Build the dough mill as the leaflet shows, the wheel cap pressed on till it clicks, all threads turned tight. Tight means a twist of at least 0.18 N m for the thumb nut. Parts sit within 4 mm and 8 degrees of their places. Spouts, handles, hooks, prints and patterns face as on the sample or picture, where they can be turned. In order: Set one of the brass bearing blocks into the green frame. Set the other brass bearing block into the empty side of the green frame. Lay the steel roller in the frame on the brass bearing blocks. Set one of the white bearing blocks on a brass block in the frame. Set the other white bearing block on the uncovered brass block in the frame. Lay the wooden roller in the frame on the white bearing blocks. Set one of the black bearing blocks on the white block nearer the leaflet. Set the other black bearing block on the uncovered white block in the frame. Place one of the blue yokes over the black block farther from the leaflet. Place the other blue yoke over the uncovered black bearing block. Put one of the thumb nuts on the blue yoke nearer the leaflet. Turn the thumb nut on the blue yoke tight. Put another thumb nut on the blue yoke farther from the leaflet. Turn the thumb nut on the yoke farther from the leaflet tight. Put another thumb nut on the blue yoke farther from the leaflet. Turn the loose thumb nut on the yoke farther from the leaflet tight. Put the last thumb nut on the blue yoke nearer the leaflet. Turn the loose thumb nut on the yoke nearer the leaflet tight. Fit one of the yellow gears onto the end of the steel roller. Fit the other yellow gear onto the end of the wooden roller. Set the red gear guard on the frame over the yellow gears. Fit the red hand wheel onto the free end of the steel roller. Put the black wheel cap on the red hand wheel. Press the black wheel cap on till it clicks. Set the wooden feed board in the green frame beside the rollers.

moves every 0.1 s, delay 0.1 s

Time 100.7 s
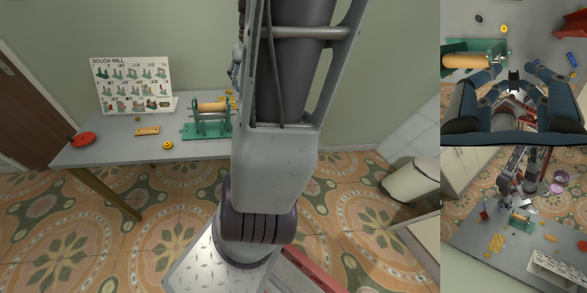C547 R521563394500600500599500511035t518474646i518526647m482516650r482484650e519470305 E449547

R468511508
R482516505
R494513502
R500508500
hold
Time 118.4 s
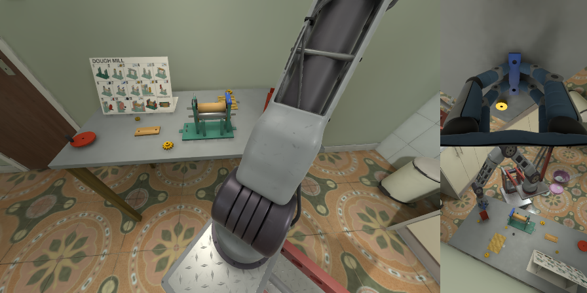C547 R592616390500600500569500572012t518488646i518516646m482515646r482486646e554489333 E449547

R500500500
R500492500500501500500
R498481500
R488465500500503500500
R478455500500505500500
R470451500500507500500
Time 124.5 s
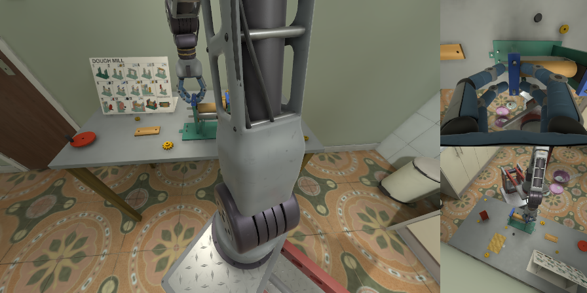C547 R475575389500600501599500512029t519476644i518521645m482520644r482481644e505472310 E449547

Rt500501503i500504502m500505502r500494502
Rt500505503i500500502m500502503r500498503
Rm500499502
hold
hold
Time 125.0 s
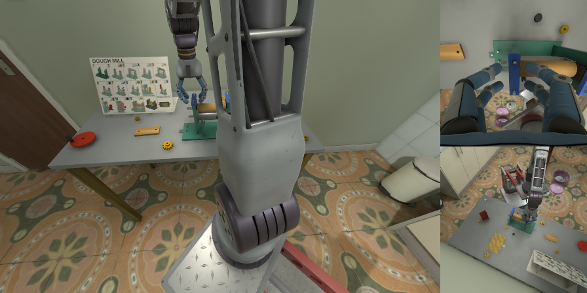C547 R474575389500600501599500512037t519474646i518527646m482527646r482473646e505472309 E449547

Rr500501500
hold
R500498500500499499500t500498500i500502500m500502500r500498500
R500487500t500497500i500503500m500503500r500497500
R497476501500497500500
R481474505500491499500
R463482510500484498500
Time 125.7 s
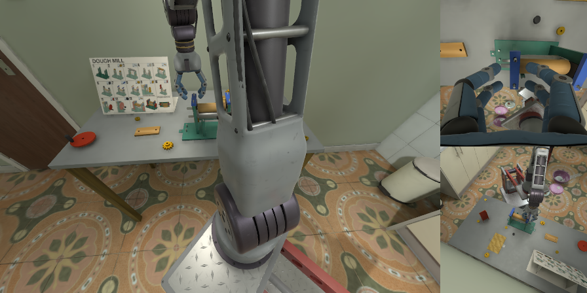C547 R474569389501600501599499515041t519471646i518529646m482529647r482471647e506471308 E449547

R449495514499478497500
R445504515499475497500
R442511515499473497500
R443512515499471497500
R443514515498470497500
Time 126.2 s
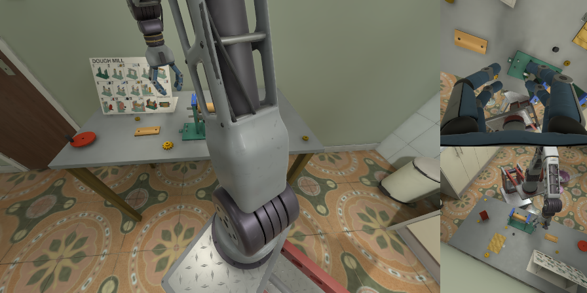C547 R448568396506600501584494553042t519471646i518529646m482529647r482471647e494477318 E449547

R444516515497469497500
R446520515497469497500
R447524515497469497500
R449528513497470497500
R452533512497471497500
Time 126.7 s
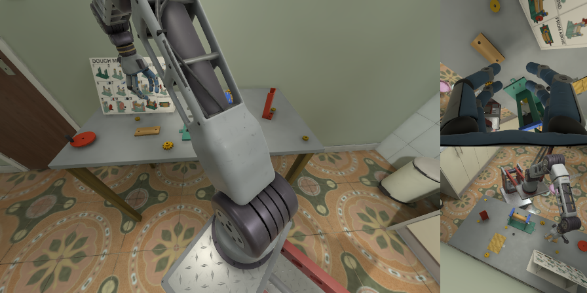C547 R420578404512599500544494590042t519471646i518529646m482529647r482471647e474493332 E449547

R456538512497473497500
R460542512497475497500
R464546510497477498500
R470546508497481499500
R481539505498488499500
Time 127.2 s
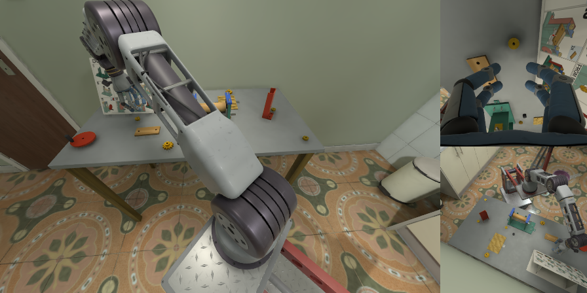C547 R399598410517599501500499600042t519471646i518529646m482529647r482471647e455516342 E449547

R492528502
R498514501
R500505500
R500501500
hold
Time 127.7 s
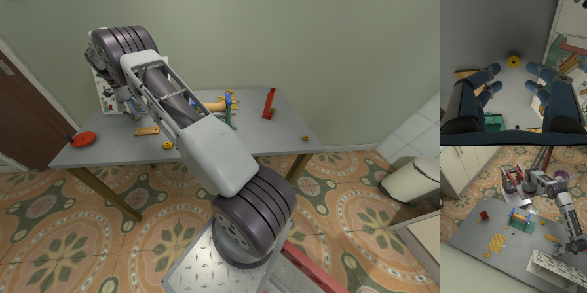C547 R396608410517598501493500600042t519471646i518529646m482529647r482471647e450526345 E449547

hold
R501506500500504500500t500503500i500497500m500496500r500503500
R501511499500508500500t500505500i500495500m500495500r500505500
R501515499500508500500m500495500
R500512499500505500500t500504500i500495500m500495500r500505500
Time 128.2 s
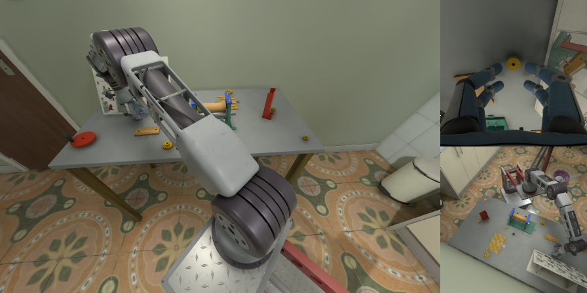C547 R396611410518598500500500600035t519475646i518526646m482526647r482474646e450527346 E449547

R500509500t500504500i500496500m500495500r500505500
R500505500t500504500i500496500m500495500r500505500
R500503500t500504500i500496500m500495500r500505500
Rt500504500i500496500m500495500r500505500
Rt500504500i500496500m500495500r500505500
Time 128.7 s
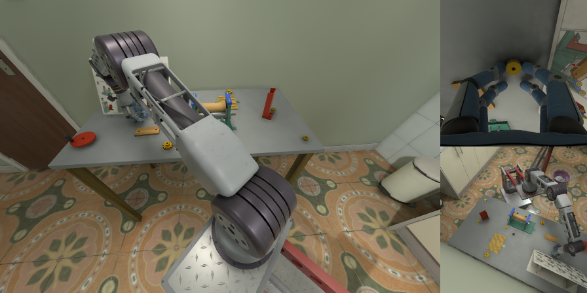C547 R396614410517598499503500600024t519481646i518521646m482519647r482481646e449528346 E449547

Rt500499500i500501500m500495500r500505500
Rt500499500m500495500r500505500
Rm500495500r500505500
Rm500495500r500505500
Rm500495500r500505500
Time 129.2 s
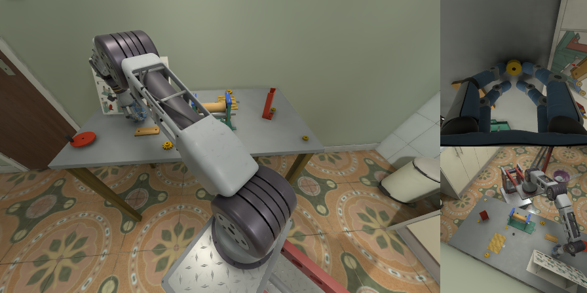C547 R396614410517598499503500600024t519481646i518521646m482511647r482488647e449528346 E449547

Rm500495500r500505500
Rm500495500r500505500
Rt500506498i500491498m500491496r500509496
Rt500519492i500473488m500474484r500525484
Rt500530484i500459476m500462469r500538470
Rt500532482i500457472m500459466r500540467
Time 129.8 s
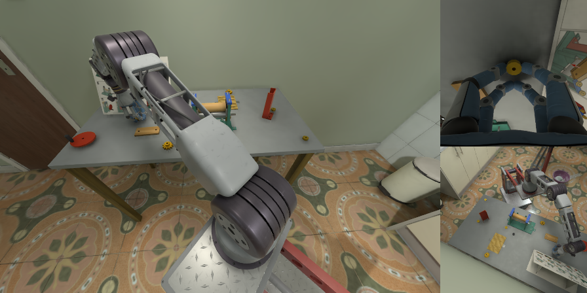C547 R396615410517598499503500600020t519483646i518519646m482505646r482495646e449528346 E449547

R500499501t500529484i500460477m500462471r500537472
R500492501500496500500t500523489i500468484m500470480r500530480
R503482500499491501500t500516493i500476490m500477487r500522487
R515470497497478503500t500514495i500479492m500480489r500519490
R528464495495466504500
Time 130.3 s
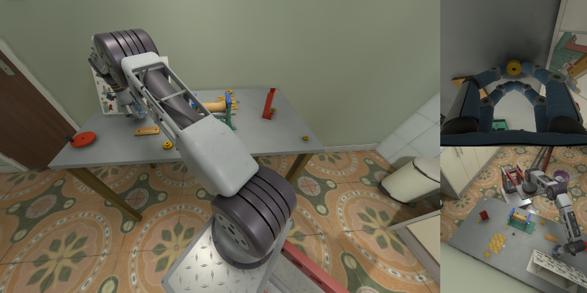C547 R396612410517599500497501600019t519484645i518519646m482505645r482495645e450527346 E449547

R537463493494457505500t500516493i500476490m500478487r500522487
R538469493494454505500t500520491i500472487m500473483r500527484
R539472493495453505500t500524488i500468483m500469479r500531479
R537476493496452505500t500526486i500464480m500466475r500534476
R535476494497452505500t500529484i500460476m500463471r500537471
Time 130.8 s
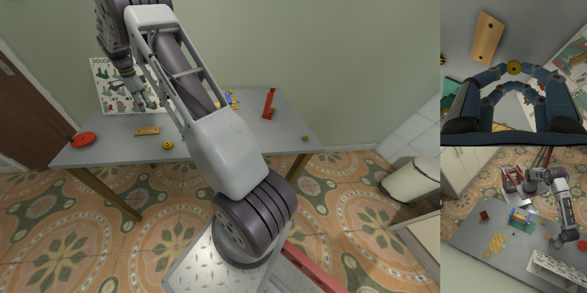C547 R413595407508600500432506573019t519484646i518519646m482504645r482495645e466503339 E449547

R534477494497452504500t500531482i500456472m500460467r500540467
R534478494499452504500
R534479494499452505500r500540468
R535478494500452505500
R535478494501453505500
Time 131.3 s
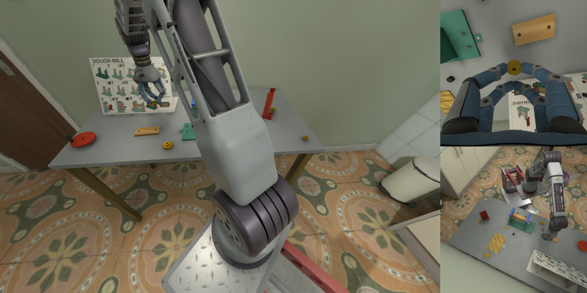C547 R430584404499600500400499498018t519484645i518519645m482504645r482495645e481488331 E449547

R535478494502453505500
R536478494503452504500
R538477493504452504500
R540476492505452505500
R543476492506453505500
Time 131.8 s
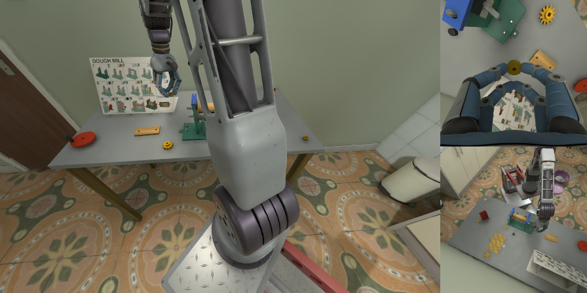C547 R449573400490600500434494425018t519484645i518519645m482504645r482495645e495478322 E449547

R544477492506456504500
R540487493505465503500
R532500495504476502500
R519510497502487501500
R507511499t500525487i500462479m500465475r500534476
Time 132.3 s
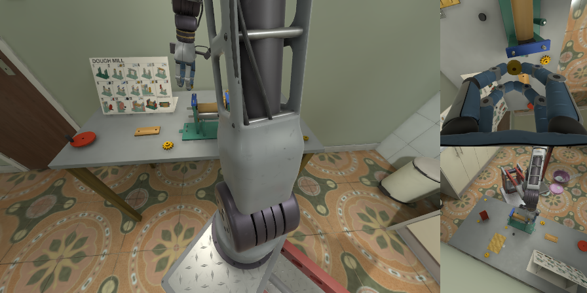C547 R468565397483598500495499400018t519484645i518519645m482504645r482495645e507473312 E449547

R500508500t500519491i500470485m500473482r500527483
Rt500513495i500478491m500480489r500519490
hold
Rt500514494
hold
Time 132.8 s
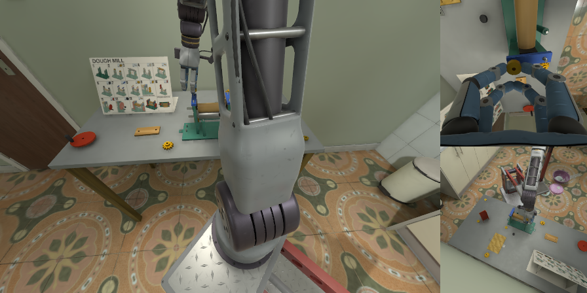C547 R470568396482598500500500400019t519483646i518519646m482505646r482495645e507473313 E449547

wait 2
R500501500
R500502500
R500504500
R500505500
R500506500
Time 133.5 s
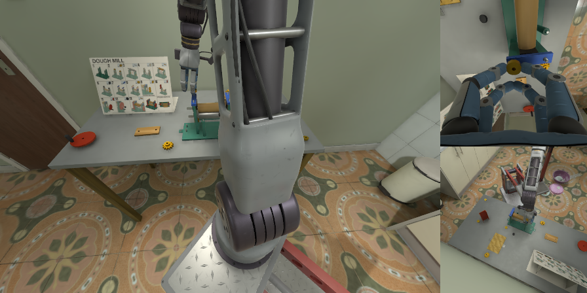C547 R470569396482598500499500400019t519483646i518519646m482505646r482495645e507473313 E449547

R500505500
R500504500
Rt500515494r500520489
Rt500516493i500476490m500478487r500522487
Rt500520491i500471487m500473483r500527484
Rt500523489i500467483m500469479r500530480
R500501501500504500500t500527485i500461478m500464473r500536474
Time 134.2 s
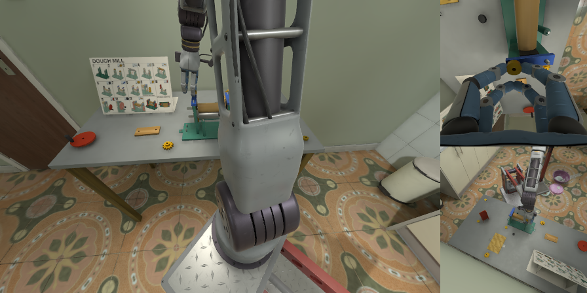C547 R470571396482598500499500400019t519484646i518519646m482505645r482495645e507473314 E449547

R501500503500523500500t500530483i500458474m500461469r500539470
R502500505500544500500t500531482i500456472m500460467r500540468
R504500506500556500500
R505500506500558500500
R506500504500557500500
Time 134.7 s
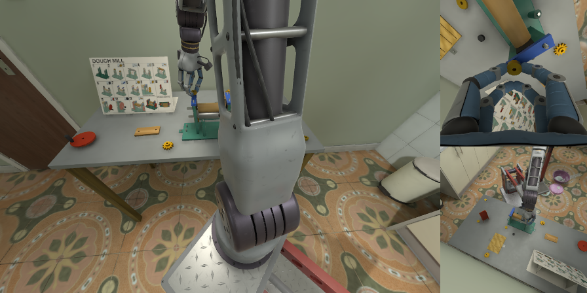C547 R471571399486599510442500418018t519484645i518519646m482504645r482495645e507472311 E449547

R506500503500556500500
R507500502500555500500
R507500501500555500500
R507500499500555500500
R507500498500556500500
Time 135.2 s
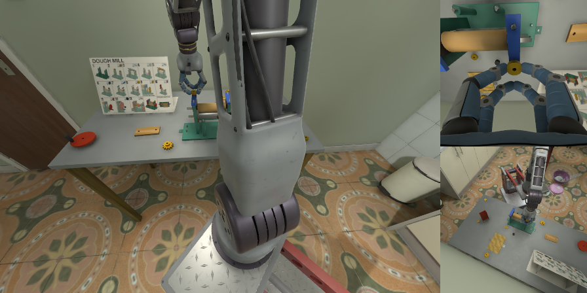C547 R475571400500599517400500501018t519484645i518519646m482504645r482495645e506472309 E449547

R506500496500558500500
R505500495500560500500
R504500494500560500500
R503500493500560500500
R502500493500561500500
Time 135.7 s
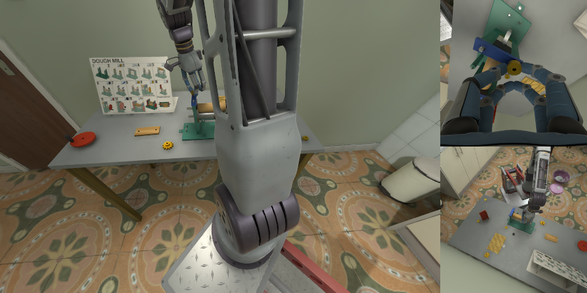C547 R478571398515598509449500586018t519484645i518519646m482504645r482495645e503473312 E449547

R500500492500561500500
R499500493500560500500
R497500493500560500500
R495500494500561501500
R494500495500561501500
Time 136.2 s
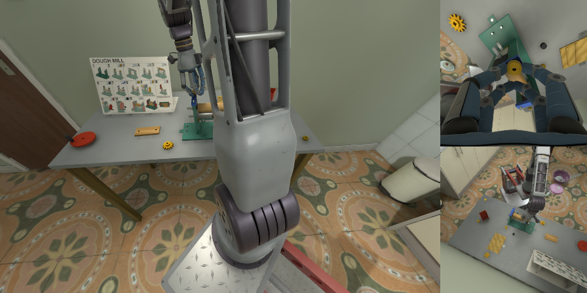C547 R478571394515598491550500587018t519485645i518519646m482504645r482495645e501475317 E449547

R494500496500560500500
R493500497500560500500
R492500499500560500500
R492500501500560500500t500527485i500459475m500463471r500537472
R493500502500560500500t500530483i500456471m500460467r500540468
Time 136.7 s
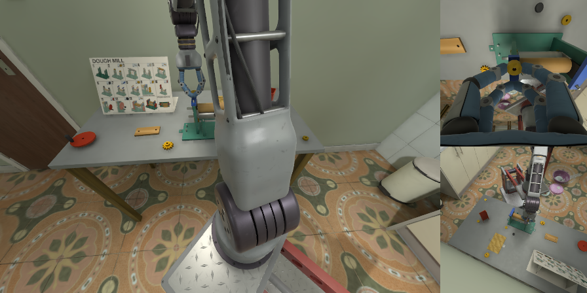C547 R474571392500598482600500500018t519485645i518519646m482504645r482495645e503476320 E449547

R493500504500560500500
R494500505500560500500
R496500506500560500500
R497500505501550500500
R499500503500528500500
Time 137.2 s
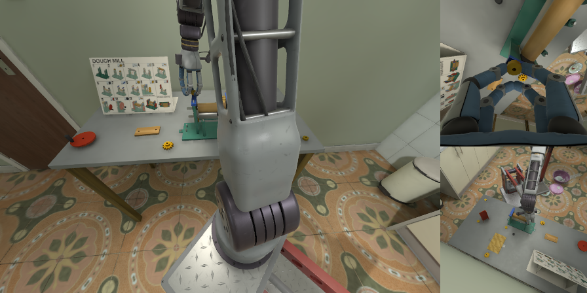C547 R470571394485598491550500413018t518484645i518519645m482504645r482495645e505475317 E449547

hold
R500500500t500528485i500460476m500463471r500537472
Rt500525488i500463480m500466476r500533477
Rt500491500i500500499
Rt500484499i500510499
Rt500483498i500509498
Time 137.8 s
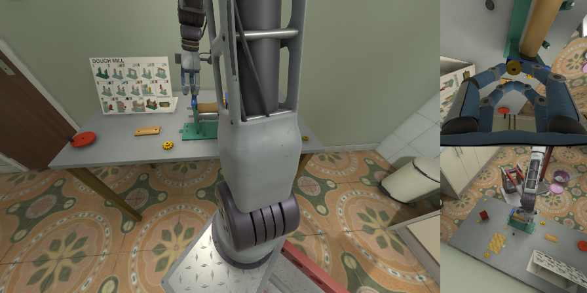C547 R470571395484598493537499407023t518480645i518519645m482505645r482495645e506474316 E449547

Rt500493500i500511499
Rt500504501i500503501
Rt500507502i500498502
Ri500496502
Ri500496501
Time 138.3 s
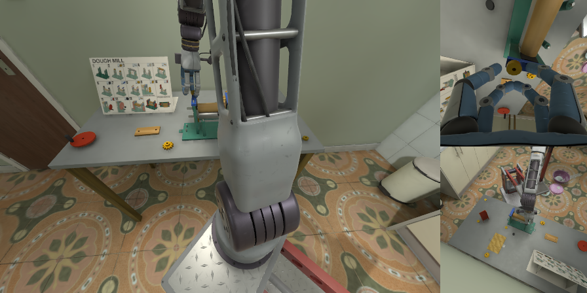C547 R470571395484598493537500407037t518474646i518528646m482505645r482495645e506474316 E449547

hold
hold
R502500497500476500500
R504499494500451500500
R505500494500438500500
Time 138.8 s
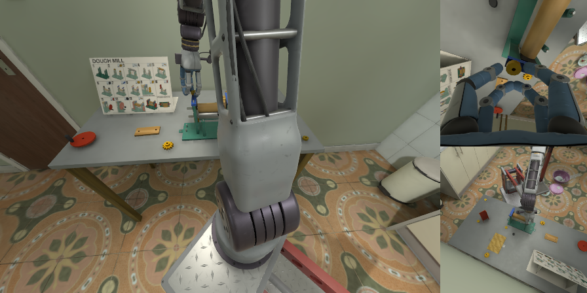C547 R471571394486598490555500417033t518475646i518525646m482505645r482495645e506474316 E449547

R506500495500437500500
R507500497500437500500
R508500498500437500500
R508500500500437500500
R507500502500436500500
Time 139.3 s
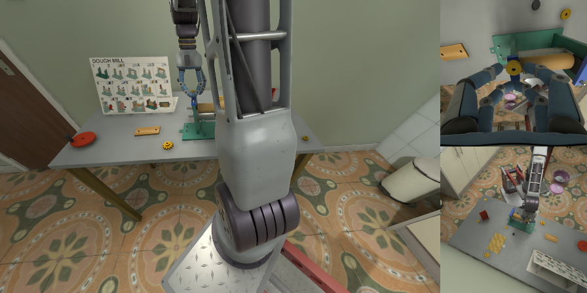C547 R475571392502598483599500512033t518475646i518525646m482505645r482495645e503476320 E449547

R507500504500437500500
R506500505500437500500
R505500506500437500500
R504500507500437500500
R502500508500437500500
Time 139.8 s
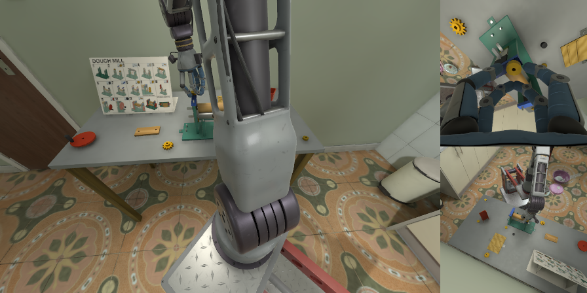C547 R478571395516599494534500594033t518475646i518525646m482505645r482495645e502475318 E449547

R500499508500436500500
R498499507500436500500
R497500507500437500500
R495500506501438500500
R494500505501440500500
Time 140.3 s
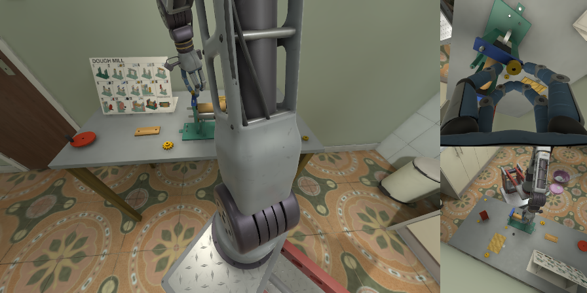C547 R478571399512599511431500572033t518475646i518525646m482505645r482495645e503473312 E449547

R494499503500442500500
R493500503500443499500
R493500501500444500500
R493500499500445500500
R494500498500445500500
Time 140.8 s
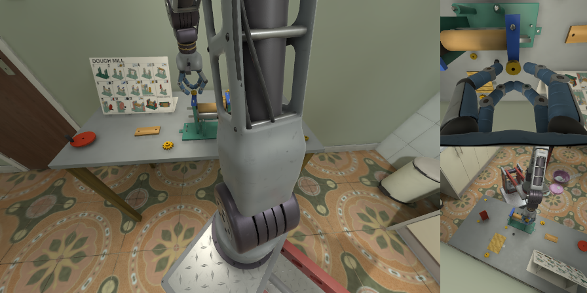C547 R474571400496599517402500481033t518475646i518525646m482505645r482495645e506472309 E449547

R494501497500445500500
R495500496500445500500
R496500494500444500500
R496500493500444500500
R498500496500460500500
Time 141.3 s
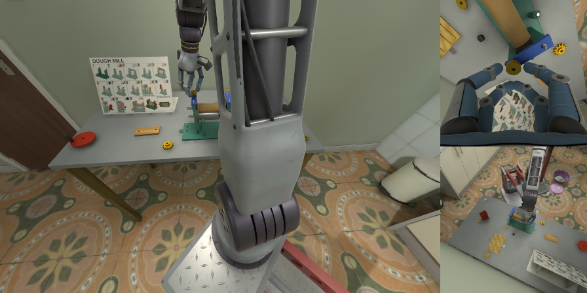C547 R471571398484599507460500408033t518475646i518525646m482505645r482495645e507472311 E449547

R499500499500482500500
R500500500500496500500
hold
Rm500478487r500521487
Rt500504500i500496500m500501501r500499501
hold
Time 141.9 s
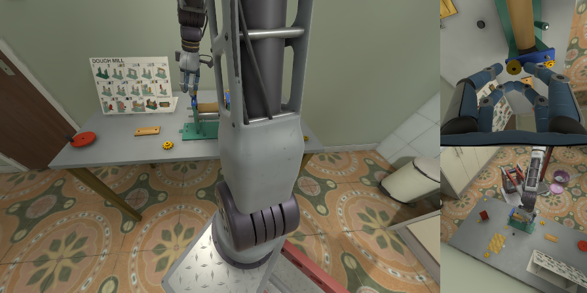C547 R470571397483598502485500401033t518475646i518524646m482505645r482495645e507473313 E449547

Rt500504500i500496500m500501501r500499501
Rt500504500i500496500
Rt500504500i500496500r500501500
R500500500500501500500t500504501i500501501
R501500502500518500500t500503499i500495498m500495497r500504497
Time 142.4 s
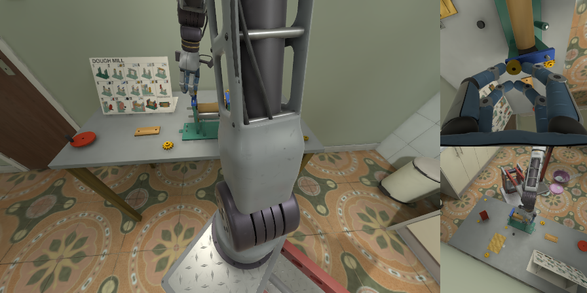C547 R470571397483598502485500401023t518481647i518520647m482507647r482493647e507473313 E449547

R502500504500540500500t500515493i500475489m500477486r500522487
R504500505500553500500t500527485i500460477m500463472r500536473
R505500505500555500500t500532481i500456471m500458466r500541467
R506500505500555500500i500457472m500459467
R506499503500555500500
